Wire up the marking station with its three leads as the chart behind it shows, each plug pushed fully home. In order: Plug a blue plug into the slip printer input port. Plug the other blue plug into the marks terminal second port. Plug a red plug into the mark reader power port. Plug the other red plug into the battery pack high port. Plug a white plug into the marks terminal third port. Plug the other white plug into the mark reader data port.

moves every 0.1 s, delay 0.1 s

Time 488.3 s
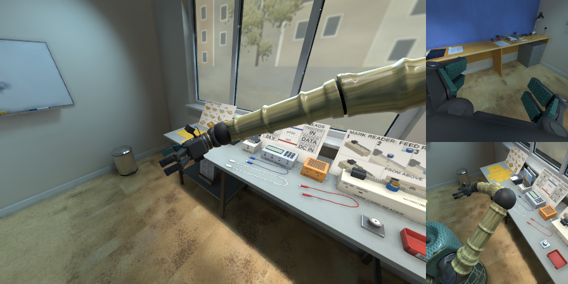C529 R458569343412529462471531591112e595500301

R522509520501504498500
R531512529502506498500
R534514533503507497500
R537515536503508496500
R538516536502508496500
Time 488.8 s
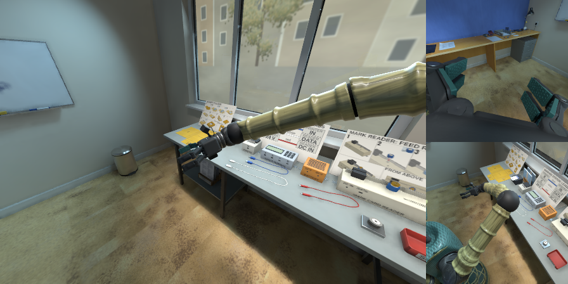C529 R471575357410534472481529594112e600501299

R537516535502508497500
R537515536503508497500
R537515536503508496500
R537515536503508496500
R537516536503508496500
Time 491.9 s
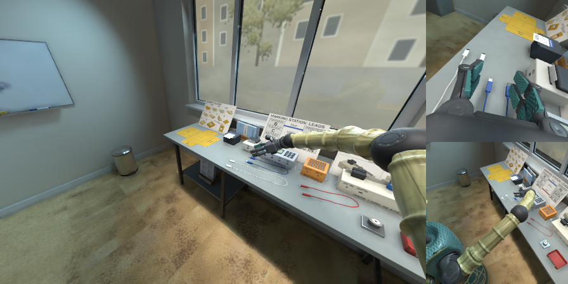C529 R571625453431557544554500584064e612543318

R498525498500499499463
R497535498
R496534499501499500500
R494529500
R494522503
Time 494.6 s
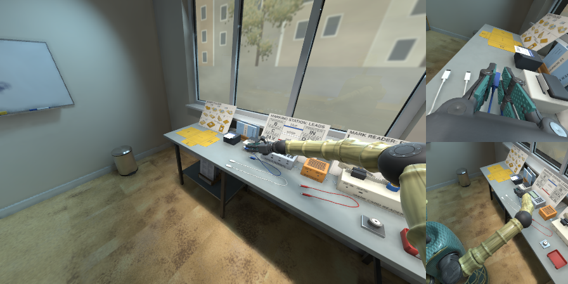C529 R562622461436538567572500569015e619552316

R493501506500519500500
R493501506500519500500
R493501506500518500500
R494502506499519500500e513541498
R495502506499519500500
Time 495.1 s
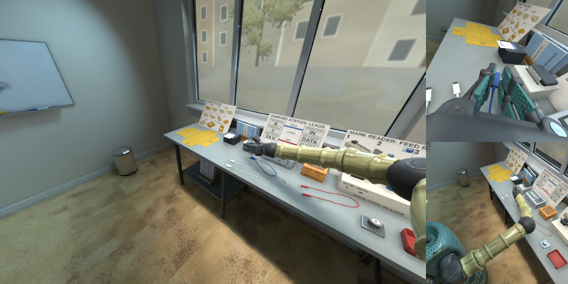C529 R558623464462538584591500541015e627561313

R494502506499519500500
R495503506498519500500
R495504506497518500500
R494504506497518500500
R495506505497519501500
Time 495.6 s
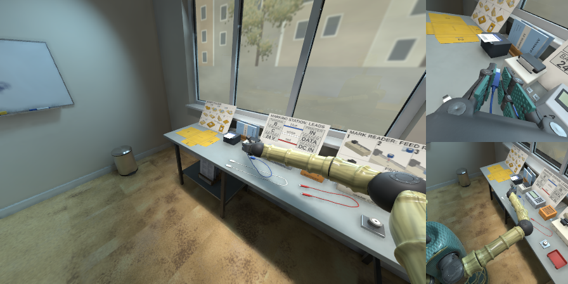C529 R556624467489542590599502511015e625575316

R495506505496519501500
R496506505496519500500
R496505505496519500500
R496505505496518501500
R496505505495518501500
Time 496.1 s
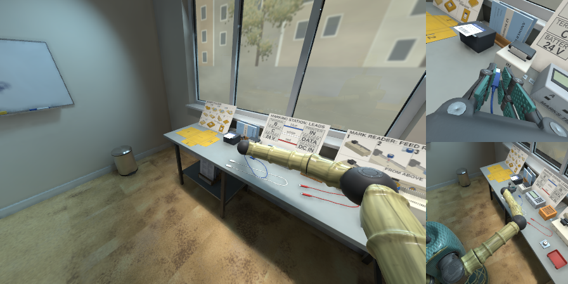C529 R555627470519548586597503477015e611577324

R495505505495519500500
R495506505496519500500
R496508505496519500500
R499510506496518500500
R502513509498515500500
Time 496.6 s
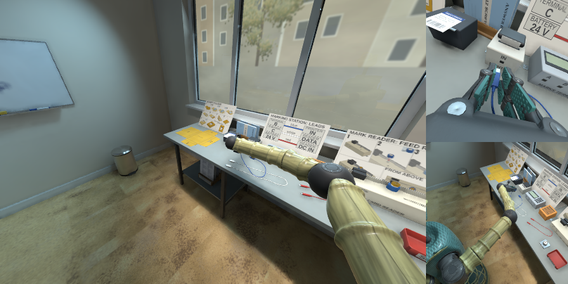C529 R553631473547556568582501443015e591579332

R505515510499511500500
R505511507500506500500
hold
R500499500
hold
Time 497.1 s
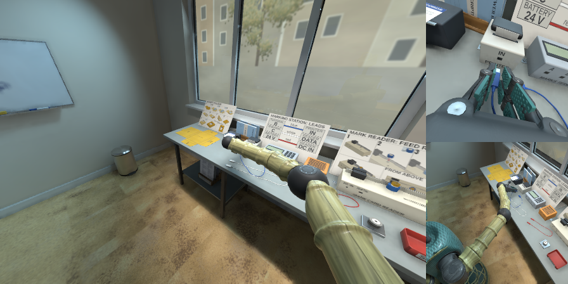C529 R555636476556557560573500432015e577584336

hold
R506499507
R512499513500501499500
R512500513
R508500510
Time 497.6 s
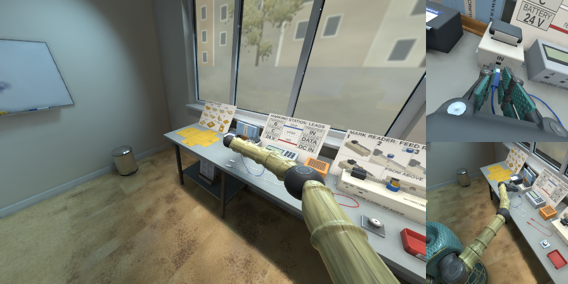C529 R558636479557557559573499431015e574585336

R506499507
R504499504
R503500503
R502500503
R502499503
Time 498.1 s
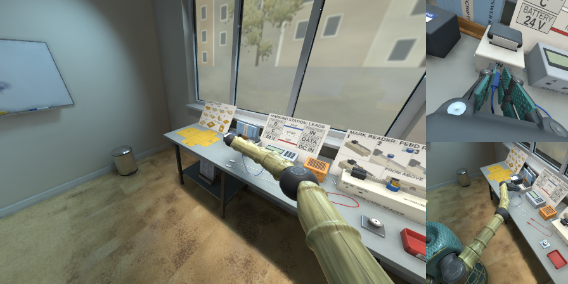C529 R561636482557557560573499431015e571586337

R502499503
hold
hold
R505500505
R508499508
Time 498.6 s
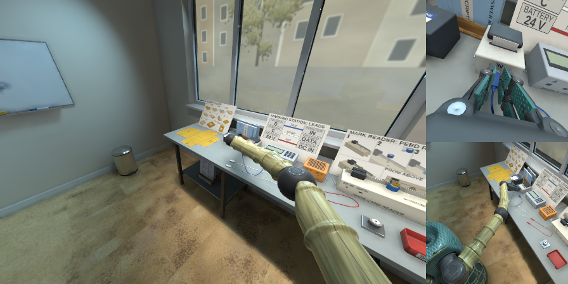C529 R561636483557558559573499431015e569587337

R507499507
R508500508502499499500
hold
R507500506
R505500504
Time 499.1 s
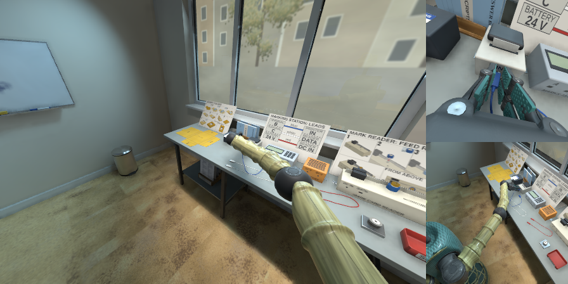C529 R562635484556559559573499431015e567587337

R504500502
R502500501
R502500500
R502500500
R502500500
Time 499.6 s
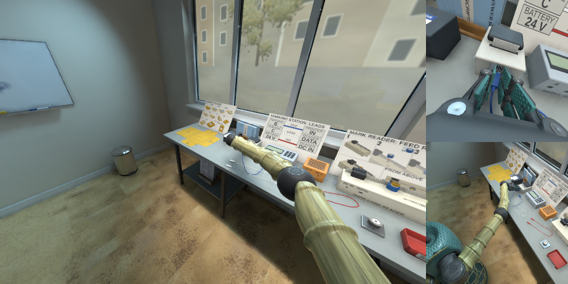C529 R562636484556557560573500432015e569587337

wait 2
R504500502
R507499504
R509499506
R510499507
R510500507
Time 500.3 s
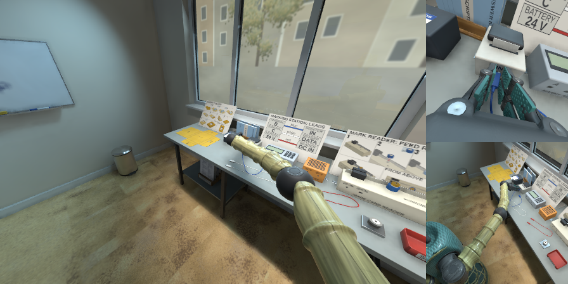C529 R562635484556558559573499432015e568587337

R509500507
R506500504
R504501501
R502501499
R501500498
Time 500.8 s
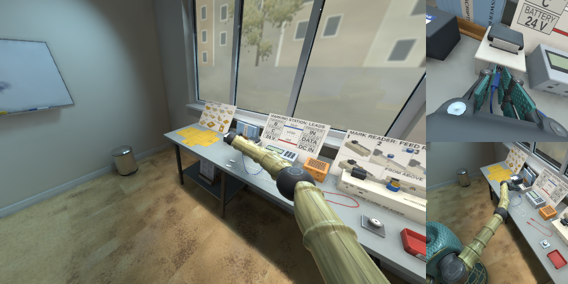C529 R562635484556558560573500432015e569587337

hold
hold
R503499500
R505499502
R507499503
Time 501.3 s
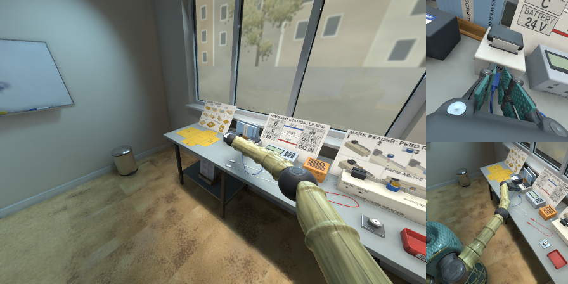C529 R562636484556557560574500432015e570587337

R509499505
hold
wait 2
R508499503
R509499503
hold
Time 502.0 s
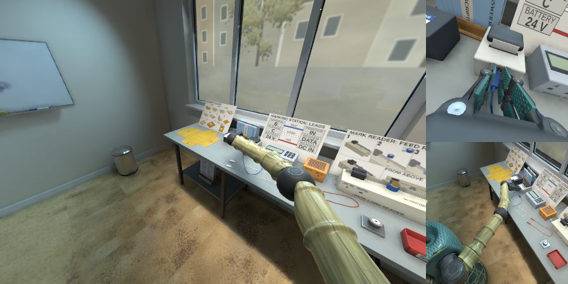C529 R563635485555558560574500432015e569587337

hold
R505500502
R502500500
R500500499
R499500498
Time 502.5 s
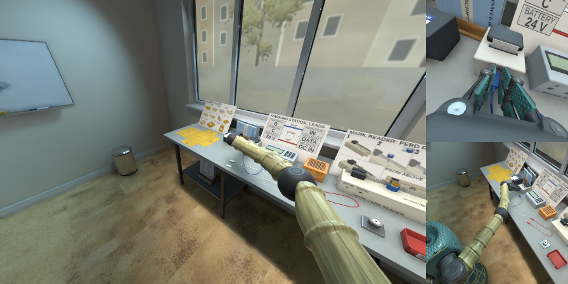C529 R563636484556557561574500432015e569587337

R499500498
hold
hold
R499499498499501500513
hold
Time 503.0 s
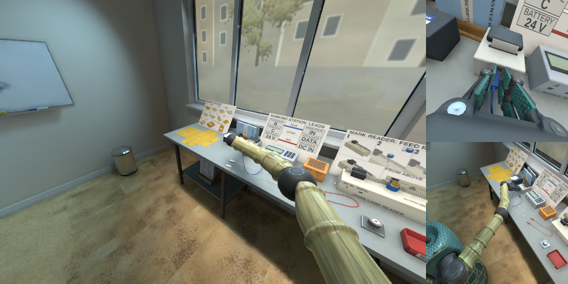C529 R563636484556556561574500432015e569587337

hold
hold
R497494495500500500505
R492483488500499500500
R494477481500494500500
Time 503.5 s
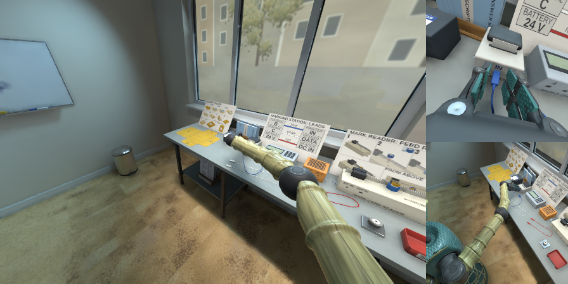C529 R561634482556556560573499432033e570586336

R502478476500488501500
R510484475499484501500
R513490478499481501500
R512495482499480501503
R512498486500480501500e550497477
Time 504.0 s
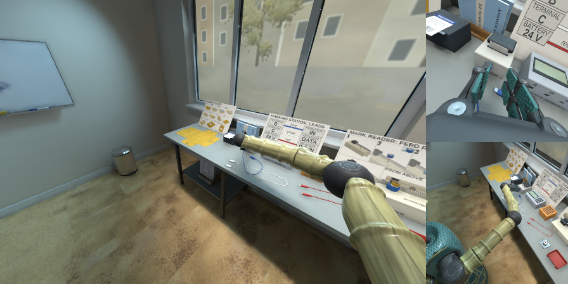C529 R563625472542557571587499450033e600575329

R510501491500480501504e541502480
R508504495499480501500e534503481
R507504497499480501500e528503484
R507505497500480500500
R508504497501480500503
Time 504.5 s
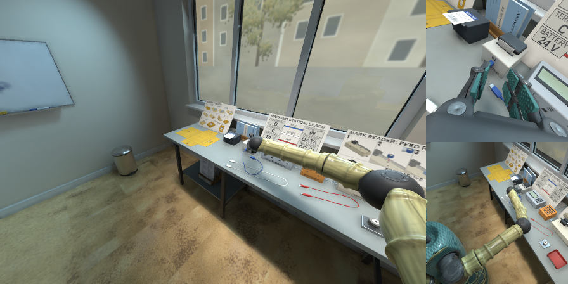C529 R568626467511557581599500487037e621575319

R507505497500480501500
R506505497500480501500
R507504497500480500500
R507504497500481500503
R507503498500482500500e510510492
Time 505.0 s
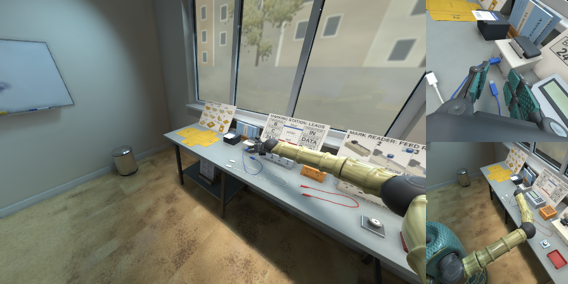C529 R572629466482557580597499522042e630575312

R505504497500483500500e510526493
R506504497500483501500e509539492
R507504497500483501503e504543496
R507504498500482500500
R506505497501481500500
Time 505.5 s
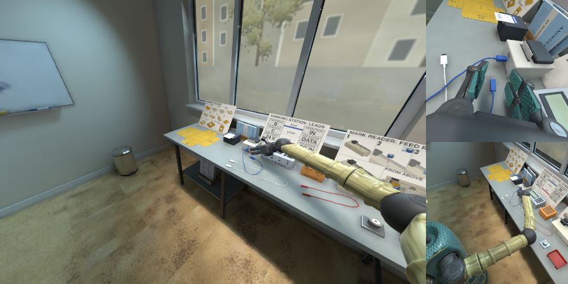C529 R576631464458558570586500552046e634588309

R505504497501483501500
R504503497500486500500
R502501499500492500500
R501501500500497500500
R500500500
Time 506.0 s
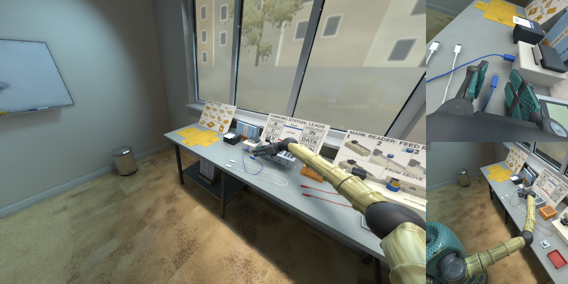C529 R578632463442557558571500570046e630600310

hold
hold
hold
R498511504500502500481
R497522508500503500500
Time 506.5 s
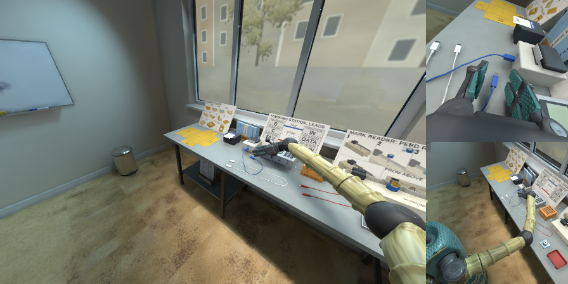C529 R578633463442557558571500570046e630600311

R495526509
R495522508
R495515505
R497508503
R499503501
